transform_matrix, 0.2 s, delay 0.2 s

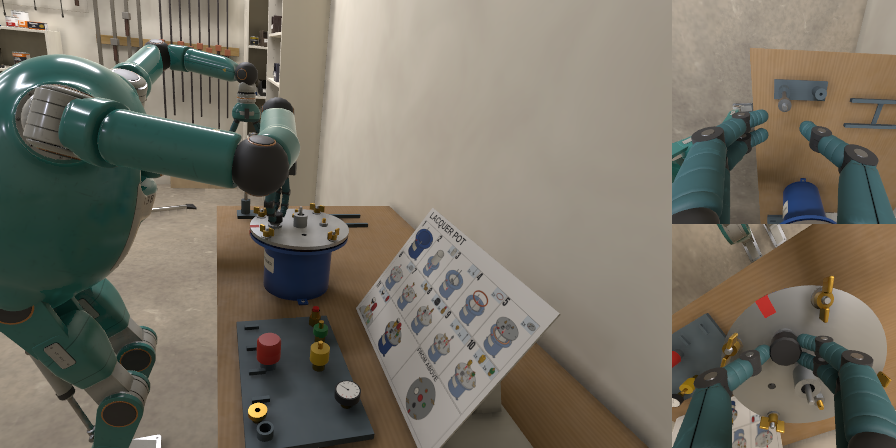R 434 -69 197, 2 1 -100, 42 91 2, 28, tips 0 -23 146, 12 22 147, -12 22 147. L 395 423 249, 1 0 -100, 100 -1 1, 34, tips 0 26 145, 12 -25 147, -12 -25 146. Base. Camera 296 -1024 561, 27 89 -37, 96 -26 9
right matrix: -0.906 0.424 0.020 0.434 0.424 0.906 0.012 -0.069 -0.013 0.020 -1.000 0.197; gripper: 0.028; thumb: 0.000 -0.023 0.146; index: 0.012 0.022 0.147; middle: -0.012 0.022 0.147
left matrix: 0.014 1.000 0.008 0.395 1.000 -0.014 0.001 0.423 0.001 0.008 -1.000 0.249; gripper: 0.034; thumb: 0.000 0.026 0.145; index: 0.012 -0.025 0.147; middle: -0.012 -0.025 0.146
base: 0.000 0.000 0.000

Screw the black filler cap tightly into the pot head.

right matrix: -0.708 0.706 0.018 0.434 0.706 0.708 0.011 -0.069 -0.005 0.021 -1.000 0.194; gripper: 0.013; thumb: 0.000 -0.009 0.141; index: 0.012 0.013 0.144; middle: -0.012 0.011 0.143
left matrix: 0.014 1.000 0.008 0.395 1.000 -0.014 0.001 0.423 0.001 0.008 -1.000 0.248; thumb: 0.000 0.026 0.146; index: 0.012 -0.025 0.146
